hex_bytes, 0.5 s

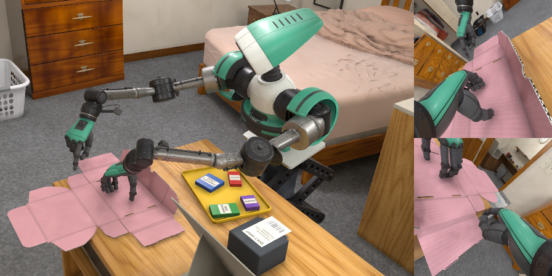R -370 884 1374, -3 100 -8, -35 -8 -93, 0, tips 33 78 95, 28 110 122, 5 40 64, -10 37 58, -22 37 54. L -203 880 1193, -1 100 0, 79 1 -61, 61, tips 15 -9 124, 21 -85 125, 4 -84 125, -12 -85 122, -28 -87 109. Base. Camera 1717, 3 49 87, 100 -7 0

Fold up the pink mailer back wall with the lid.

81981E9C362AAD3836FFF800800800800800800800800800800800800800800800800800800800800800877800800800800800800800800800800800800800800800800800800
